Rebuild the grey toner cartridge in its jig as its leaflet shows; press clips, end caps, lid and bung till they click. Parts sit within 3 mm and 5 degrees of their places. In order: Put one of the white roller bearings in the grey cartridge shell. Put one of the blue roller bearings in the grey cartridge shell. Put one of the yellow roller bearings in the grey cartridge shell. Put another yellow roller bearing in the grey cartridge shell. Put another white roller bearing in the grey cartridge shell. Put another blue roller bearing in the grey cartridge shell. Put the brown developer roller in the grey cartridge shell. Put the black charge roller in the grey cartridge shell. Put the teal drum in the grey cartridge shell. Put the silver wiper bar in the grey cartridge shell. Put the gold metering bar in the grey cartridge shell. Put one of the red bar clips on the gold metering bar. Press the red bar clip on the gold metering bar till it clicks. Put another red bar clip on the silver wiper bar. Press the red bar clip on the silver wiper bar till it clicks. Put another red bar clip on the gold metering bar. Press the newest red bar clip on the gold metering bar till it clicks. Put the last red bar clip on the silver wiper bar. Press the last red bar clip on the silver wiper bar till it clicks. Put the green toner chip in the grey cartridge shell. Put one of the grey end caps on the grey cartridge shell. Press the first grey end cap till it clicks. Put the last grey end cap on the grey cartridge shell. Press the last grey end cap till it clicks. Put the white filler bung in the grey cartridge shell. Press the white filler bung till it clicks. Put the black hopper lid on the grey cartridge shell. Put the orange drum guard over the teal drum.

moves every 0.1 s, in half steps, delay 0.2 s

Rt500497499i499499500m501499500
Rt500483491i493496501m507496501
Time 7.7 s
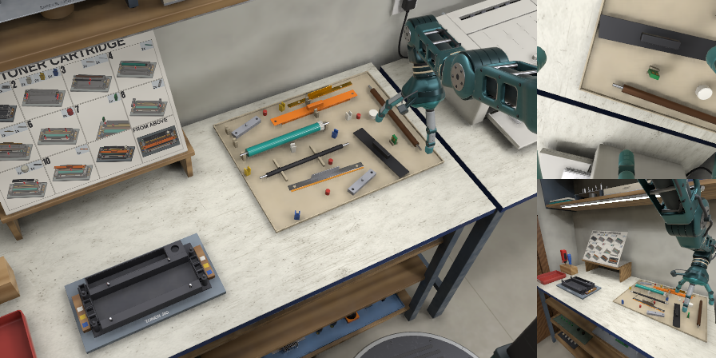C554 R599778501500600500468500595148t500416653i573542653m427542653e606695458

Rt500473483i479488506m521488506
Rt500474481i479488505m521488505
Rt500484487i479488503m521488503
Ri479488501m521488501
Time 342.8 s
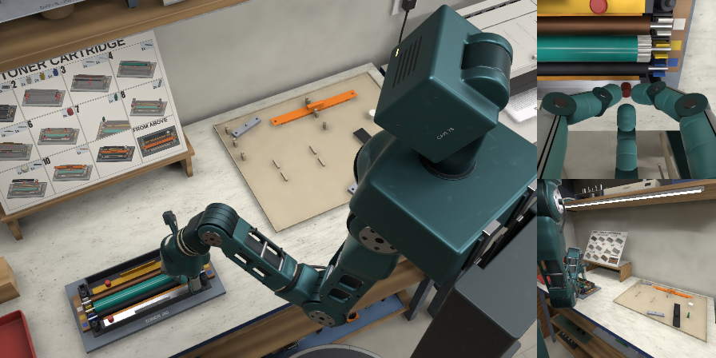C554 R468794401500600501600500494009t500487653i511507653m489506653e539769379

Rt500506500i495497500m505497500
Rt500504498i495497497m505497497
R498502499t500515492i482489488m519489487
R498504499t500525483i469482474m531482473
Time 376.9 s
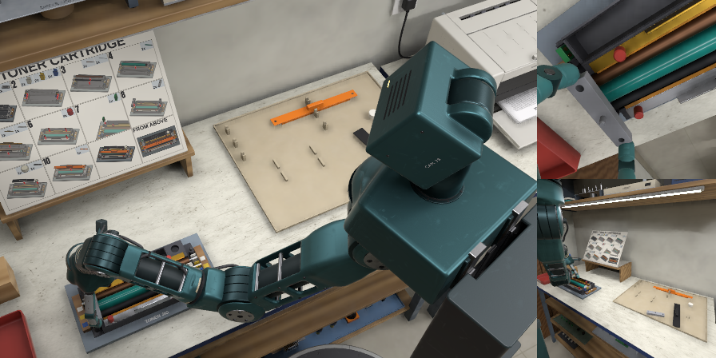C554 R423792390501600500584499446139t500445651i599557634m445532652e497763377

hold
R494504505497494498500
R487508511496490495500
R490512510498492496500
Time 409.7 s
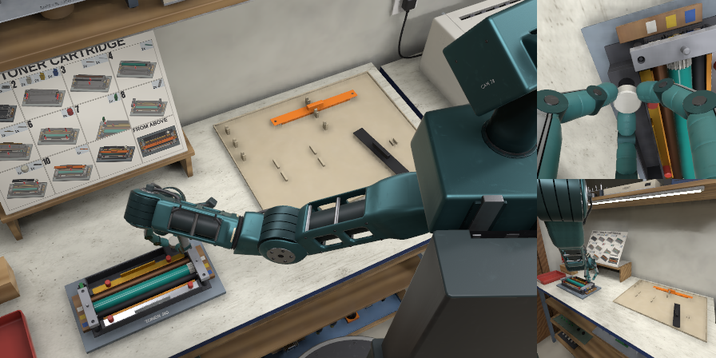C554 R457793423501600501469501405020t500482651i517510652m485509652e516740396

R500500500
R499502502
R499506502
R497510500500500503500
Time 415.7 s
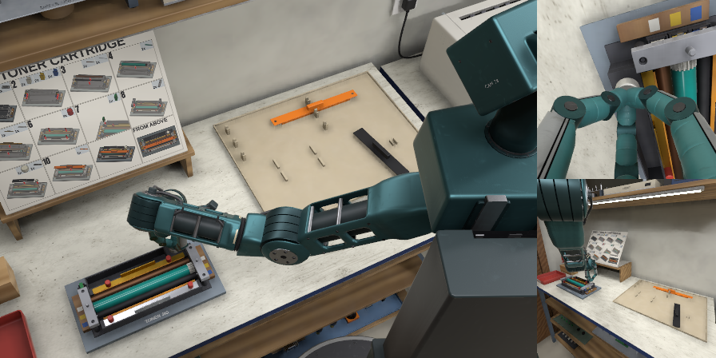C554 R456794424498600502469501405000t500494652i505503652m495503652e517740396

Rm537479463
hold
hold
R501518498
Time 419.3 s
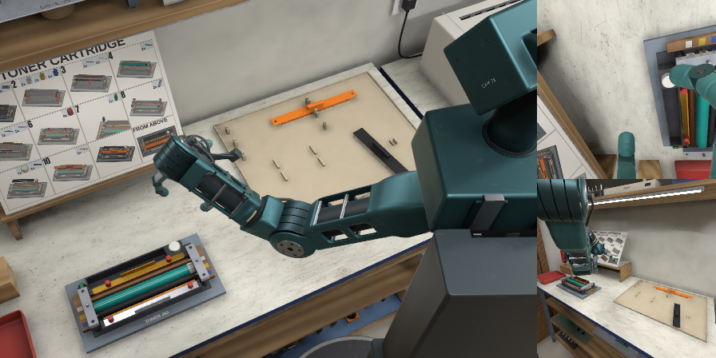C554 R468765443489599513469509405129t500385633i545526652m455526652e522744402

R591476576510510497500t500494494
R593482573508512496500
R597488568505514496500t500496496
R599492567504514495500
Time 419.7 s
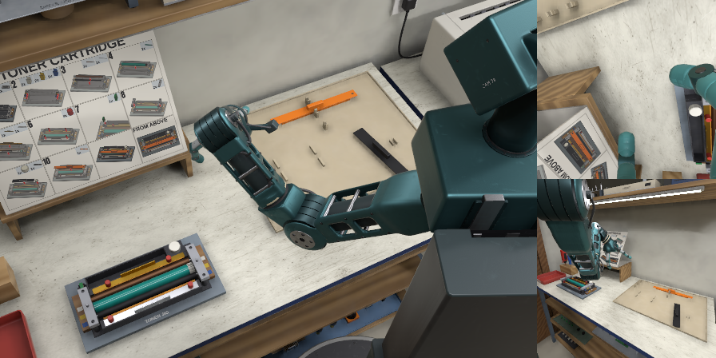C554 R487759460490597521463516408132t500381630i545526652m455526652e530749409

R602496564502516494500
R604498561501516496500
R607502557498516496500
R608502556496518495500
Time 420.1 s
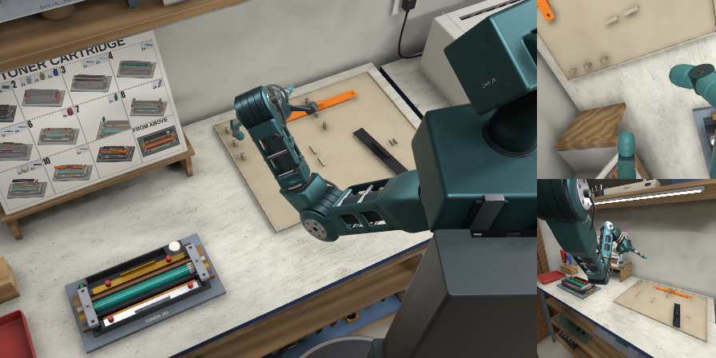C554 R509757473496597523454519413134t500378627i545526652m455526652e538752416

R609504554495518496500
R609506554494518498500
R610508553492518497500
R610508550491520499500
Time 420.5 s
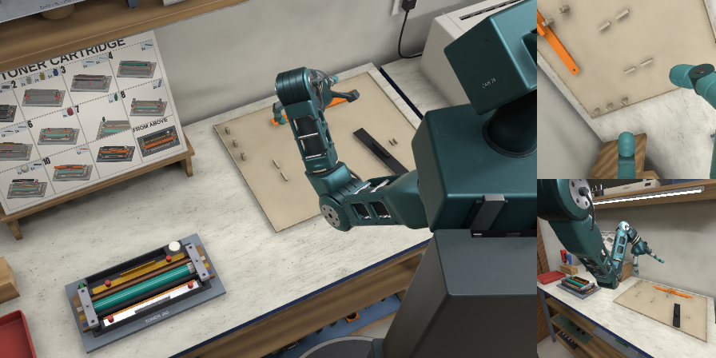C554 R533758484500598520444517419134t500378627i545526652m455526652e549754424

R611508548490520500500
R612510547487520501500
R614512541483522503500
R613514538482524504500
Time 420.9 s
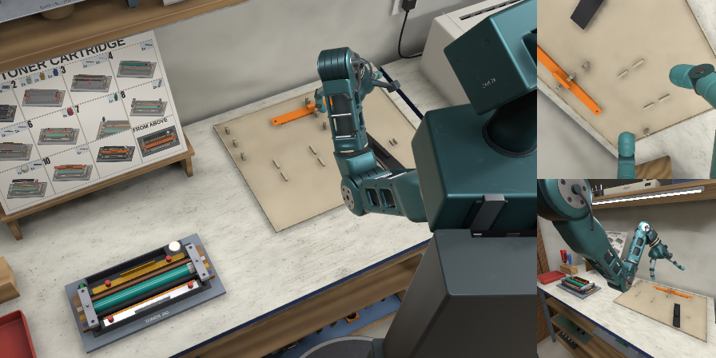C554 R557760494502599512433511427134t500378627i545526652m455526652e560753432

R607512543486520505500
R595508549493514503500
R568512542498510499500
R540518527
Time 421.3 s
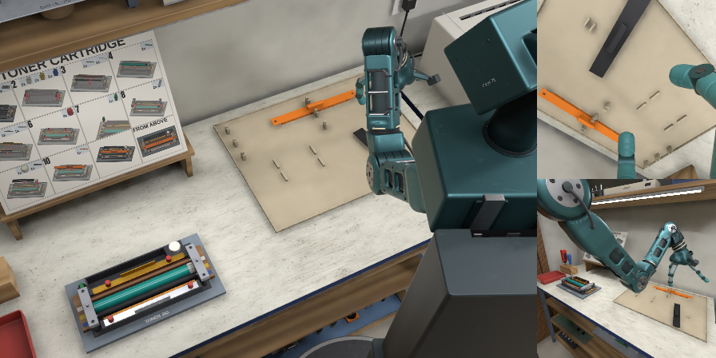C554 R581763503499600500422500437134t500378627i545526652m455526652e572749441

R516514512501502498500
hold
hold
hold
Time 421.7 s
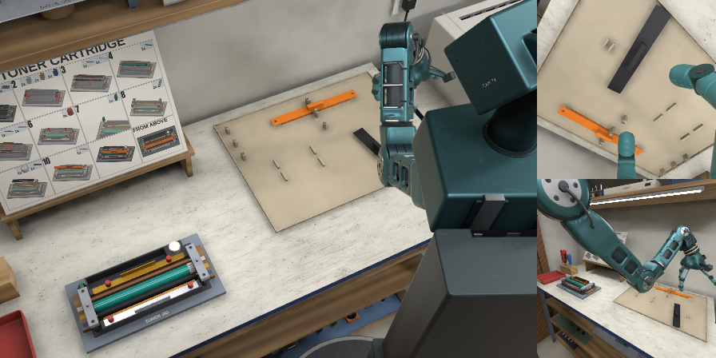C554 R589766507500600499420499440134t500378627i545526652m455526652e578747444

hold
R497506500e500508500
R497520500e500520500
R500534500e500534500
R500546500e501542498
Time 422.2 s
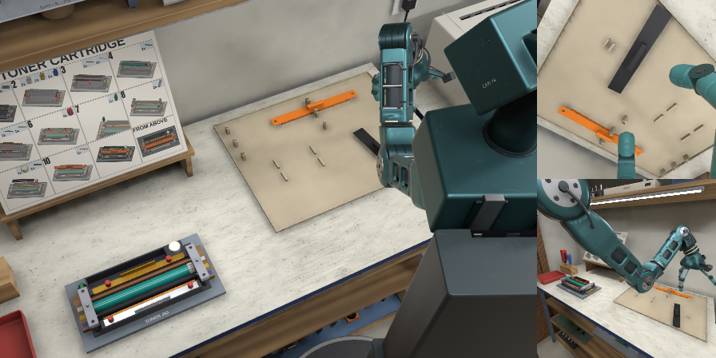C554 R589766507500600500420500440134t500378627i545526652m455526652e578748444

R500552500e501546496
R500548500e501544498
R500544500e501544498
R500542500e500542500
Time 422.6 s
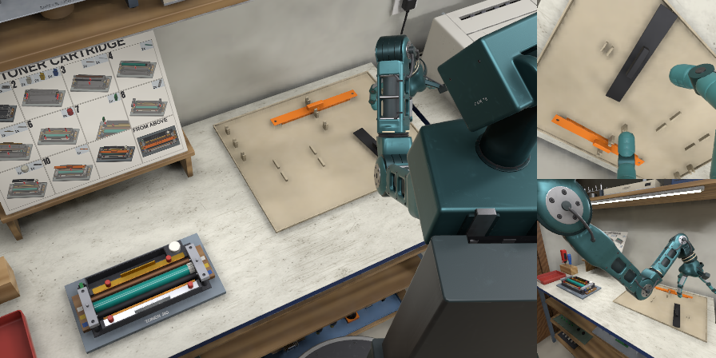C554 R589775507500600500420500440134t500378627i545526652m455526652e578756443

R500542500e500542500
R500542500e500542500
R500540500e500542500
R500542500e500542500
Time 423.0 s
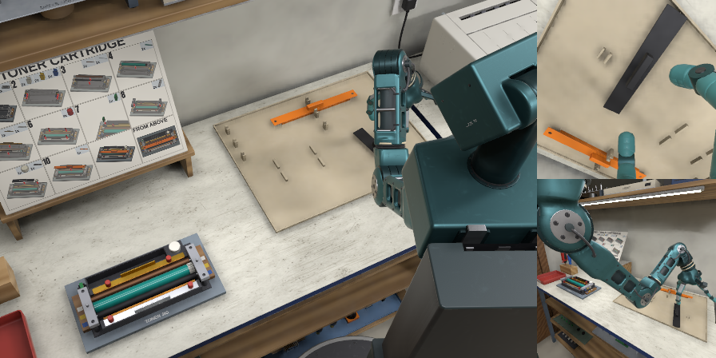C554 R589784507500600500420500440134t500378627i545526652m455526652e578765443

R500540500e500542500
R500538500e502540501
R500530500e499536504
R500518500e501526506
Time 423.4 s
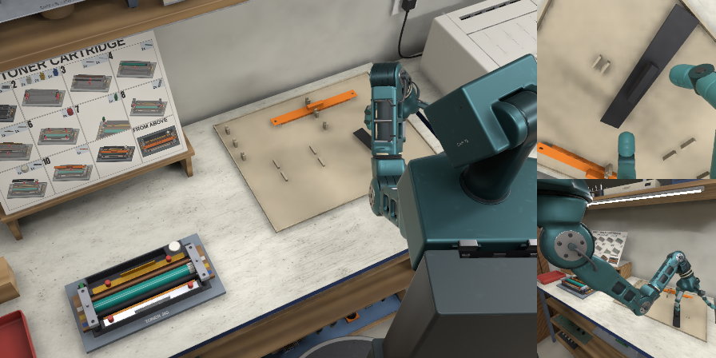C554 R589794507500600500420500440134t500378627i545526652m455526652e578775443

hold
R500498500
hold
hold
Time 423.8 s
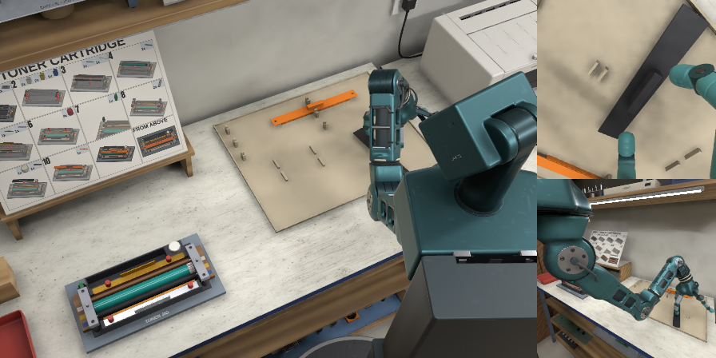C554 R589798507500600500420500440134t500378627i545526652m455526652e578780444

hold
R500512500
R503522500
R503528500
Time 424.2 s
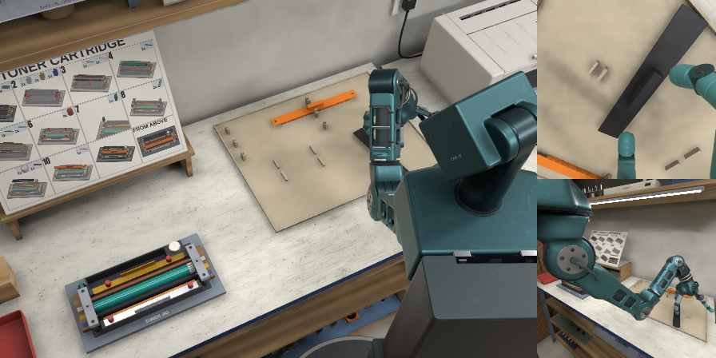C554 R589798507500600500420500440134t500378627i545526652m455526652e578780444

R500530500
R500524500
R500516500
R500508500
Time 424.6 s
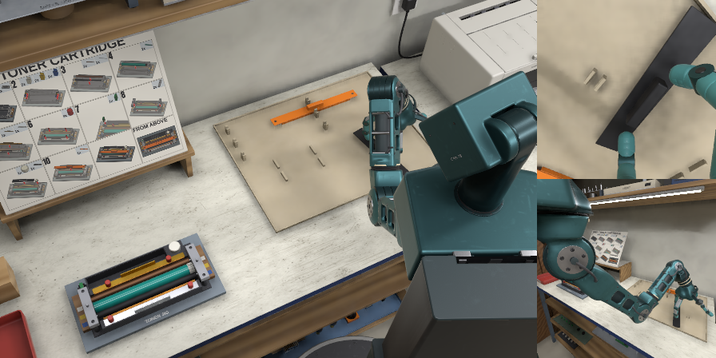C554 R589804507500600500420500440134t500378627i545526652m455526652e578782442

hold
hold
Rt500503503i490494500m510494500
Rt500499500i489494500m511493500
Rt500499499
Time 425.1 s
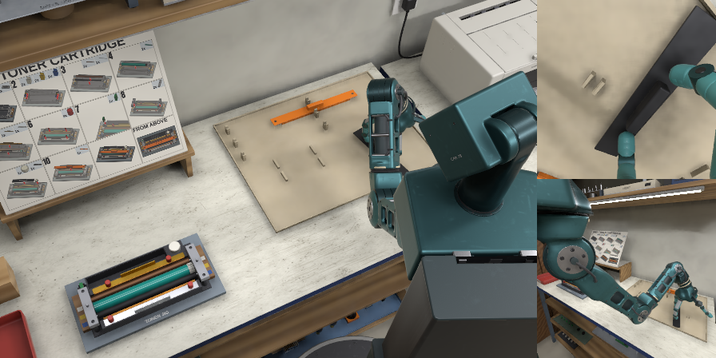C554 R589805507500600500420500440133t500378627i545526652m455526652e578783441

Rt500499498
Rt500502501i493496500m506496500
Rt500503502i490494499m509495500
Rt500503501i488493498m512493499
Ri486492497m514492498
Ri484491496m516491497
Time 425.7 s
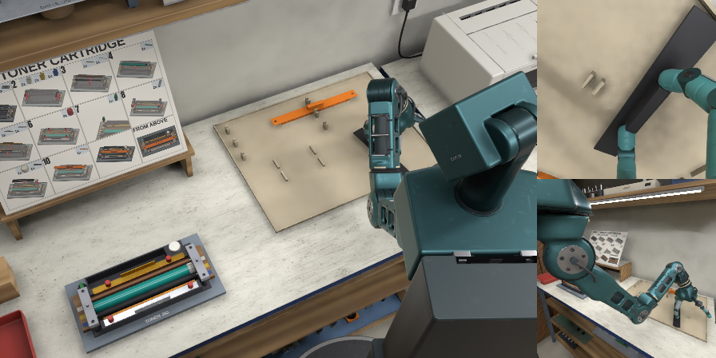C554 R589805507500600500420500440117t500382630i536521653m464521653e578783441

Ri482490495m517490495
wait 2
R500486500
R498468499
R491438496500496500500
R481416489501486498500
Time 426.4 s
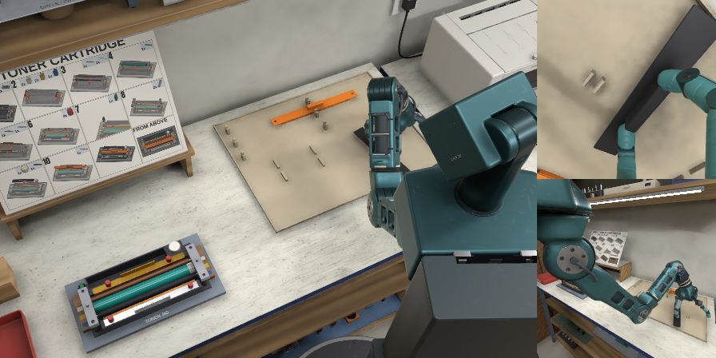C554 R589804507500600500420500440114t500385632i536521653m465520653e578782441

R464414479508472496500
R446428466517462493500
R426444449523454489500
R414458435524450488500
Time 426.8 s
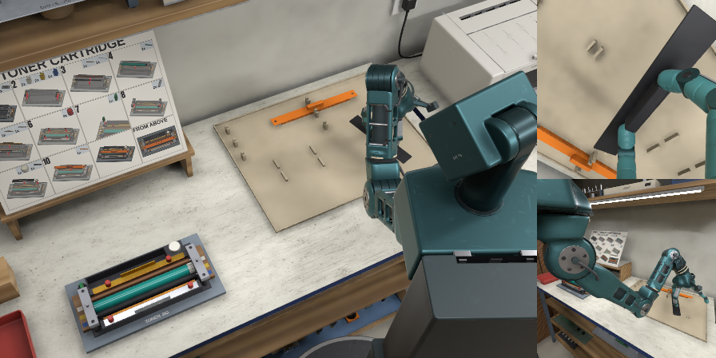C554 R583787504502600505429505429114t500385632i536521653m465520653e575779445

R406468425523450489500
R404474421521454491500
R402478421517458493500
R400482423515462496500
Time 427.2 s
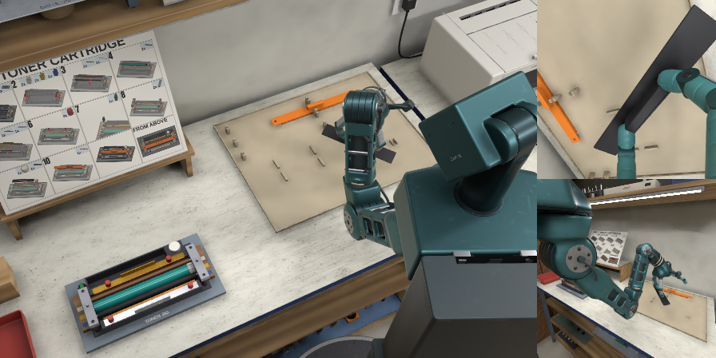C554 R564778491506597524460525412114t500385632i536521653m465520653e565785436

R396486425511466498500
R395490426506468499500
R394496428502470501500
R393500430499472502500
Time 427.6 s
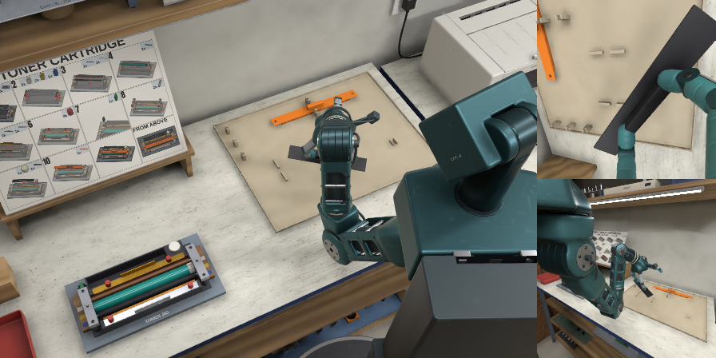C554 R542774475501593536486536408114t500385632i536521653m465520653e554789423

R393504433496472502500
R393506433493474503500
R393508433490476503500
R392510434489476502500
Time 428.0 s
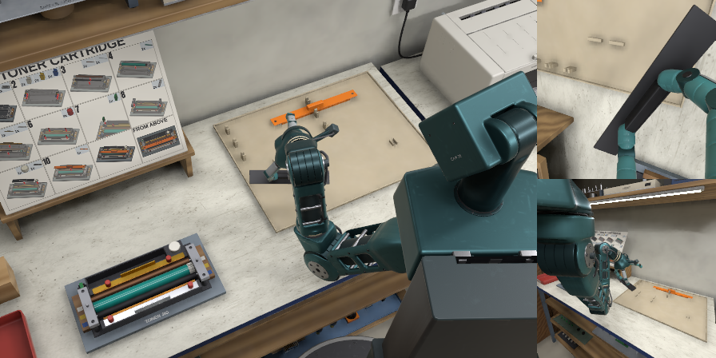C554 R519774461493593535505535407114t500385632i536521653m465520653e543789413

R392514434487478501500
R393516433486480499500
R393518433482480497500
R396520432480482493500
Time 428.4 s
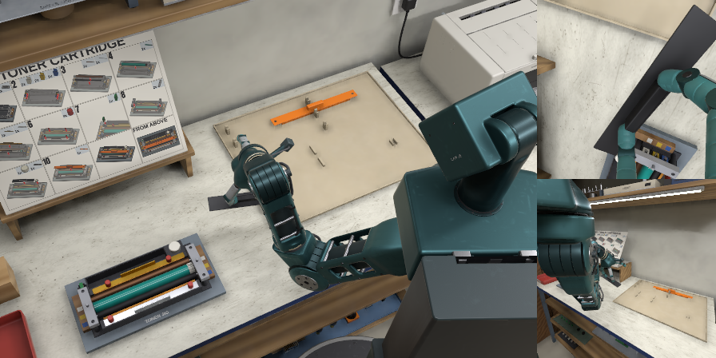C554 R495777447488596526521528406114t500385632i536521653m465520653e534786406

R397522430477486488500
R398524429476490485500
R395518436479492485500
R389512449485492489500
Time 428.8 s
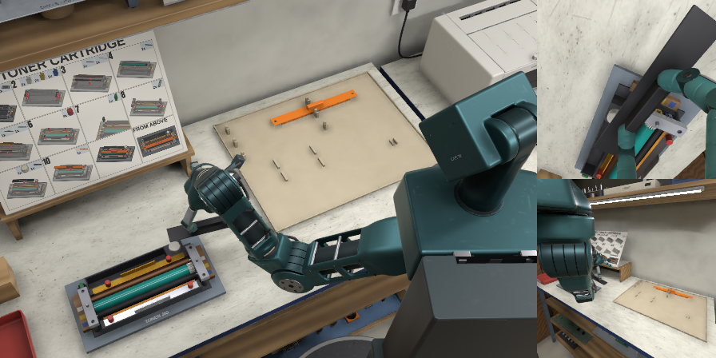C554 R475781434492599512532514406114t500385632i536521653m465520653e524779401

R381504460492490494500
R380502468497488500500
R391504470500490503500
R403510470499492504500
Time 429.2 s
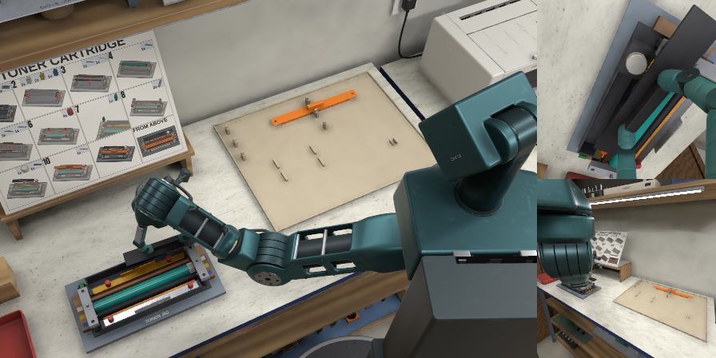C554 R449784422502600500540500408114t500385632i536521653m465520653e511765397

R427520474
R458532487500498503500
R484530495
R494516501
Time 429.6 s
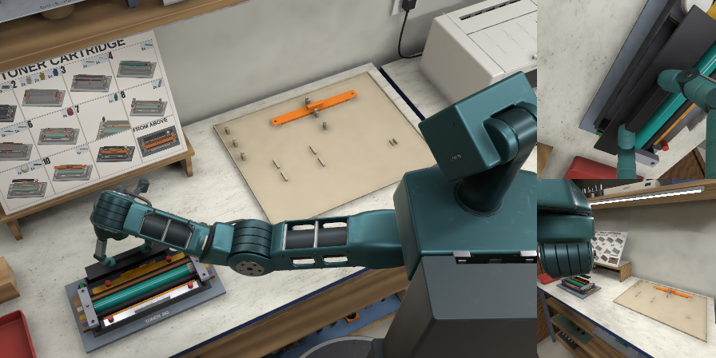C554 R430788416501600500545499410114t500385632i536521653m465520653e502748394

hold
hold
R500500503499500502500
hold
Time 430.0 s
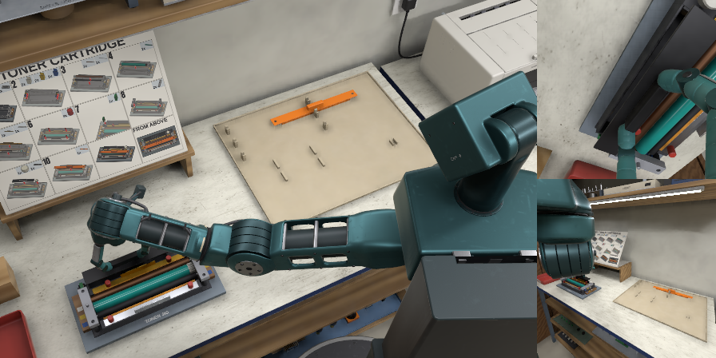C554 R429791415500600500545500411114t500385632i536521653m465520653e501747393

hold
R500504500
R498510499500498500500
R498514499
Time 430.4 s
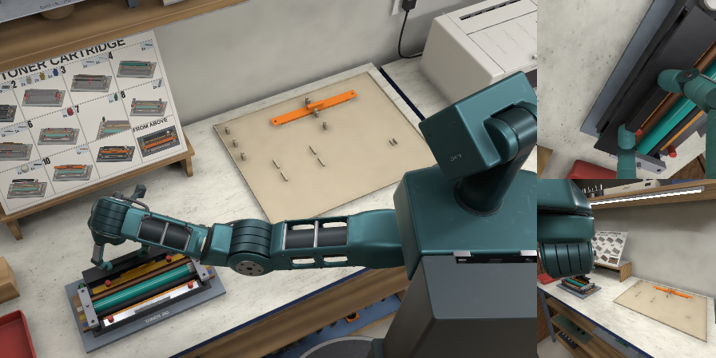C554 R429791416500600500545500411114t500385632i536521653m465520653e501748394

R501514498
R503514500
R502514501i497498499m502499499
R502516501i495497498m503498499
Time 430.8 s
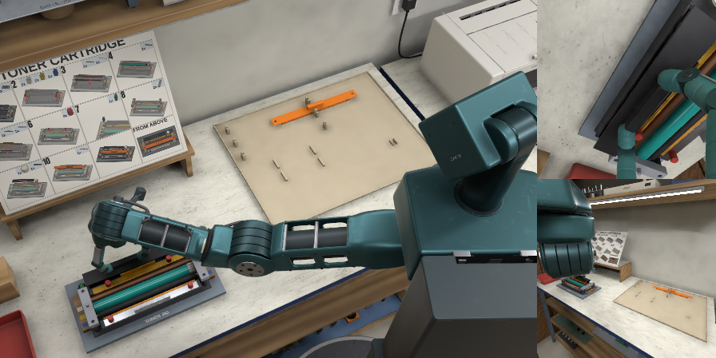C554 R429793415499600500546500411114t500385632i536521653m465520653e502748394

R500516500i492495496m505497498
R500512500i490494496m507496498
Ri488493496m508495500
Ri485491496m510494501
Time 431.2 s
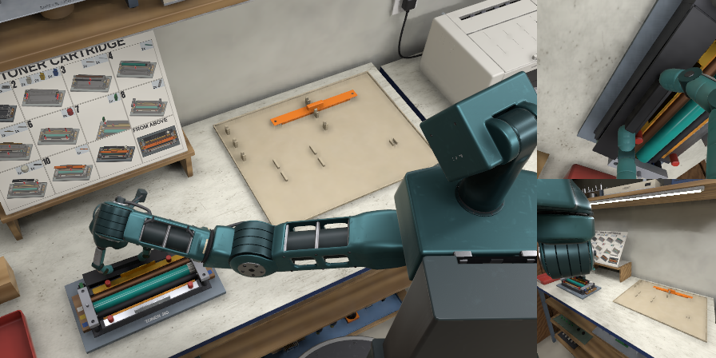C554 R429795415498600499546500411116t500385632i537521653m465520651e502749394

hold
hold
R503506500
R501500498i496498500m502499500
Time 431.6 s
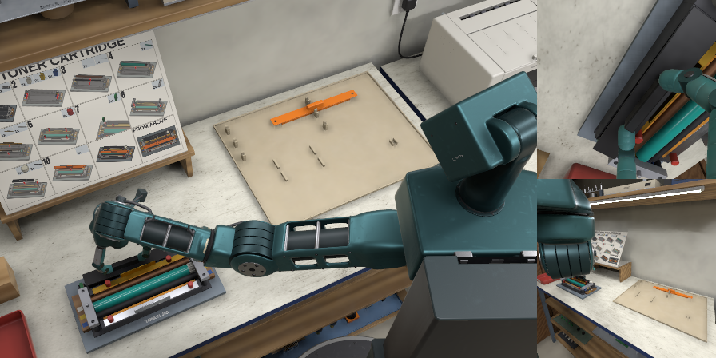C554 R429795416498600499546500411115t500385632i536521653m465520652e502749394

R500492500i494496500m504498500
R500484500i491495499m505497499
R501480498i487493498m507496499
R503482500i486492496m510494497
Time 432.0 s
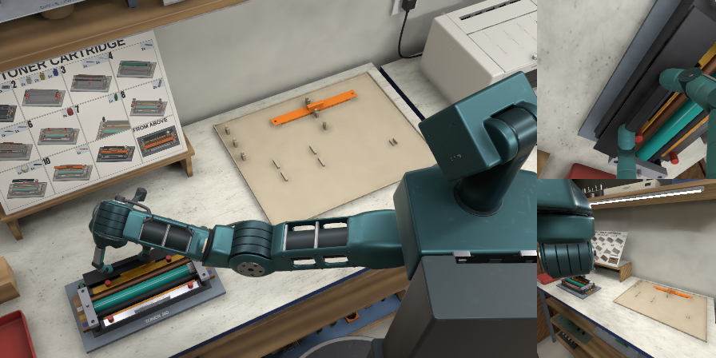C554 R429794416499600499546500411116t500385632i537521653m464521653e502749394

R502490501501500498500i485491495m513493496
hold
R500500500
hold
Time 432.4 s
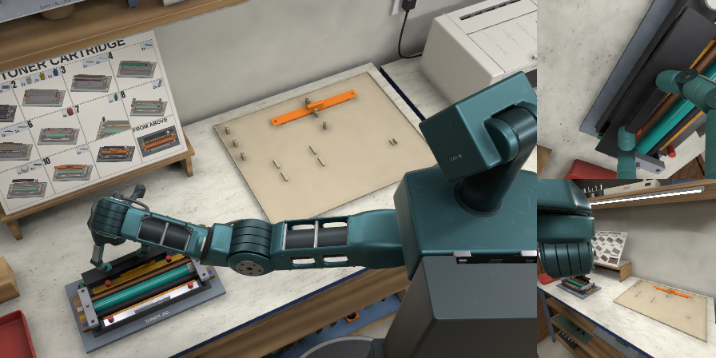C554 R429791416500600500546500411115t500385632i534520653m463521653e501747394

hold
R503504500506504502500
R506508499510508503500
R507510497
R503512500
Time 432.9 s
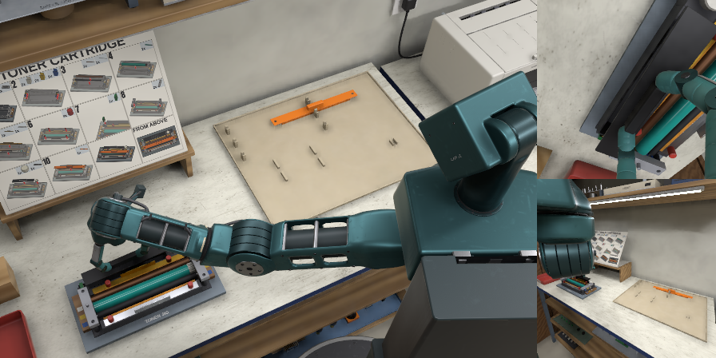C554 R429791416500600500545500411115t500385632i534519653m463522653e501748393

R502514501500502500500
R502514501
R500512500
R500510500
